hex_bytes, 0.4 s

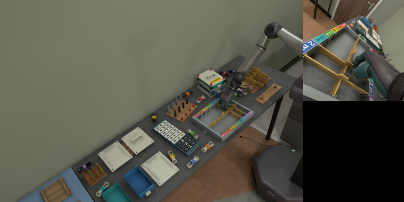R 382 1258 1262, -8 100 -4, -76 -8 -65, 0, tips 15 42 124, 21 54 125, 7 54 125, -10 43 56, -22 42 51. Base. Camera 1298, -8 66 74, 99 12 0

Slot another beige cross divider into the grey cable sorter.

7F98107B5800800800FFF7B15F19197F691186F82490D889800800800800800800800800800
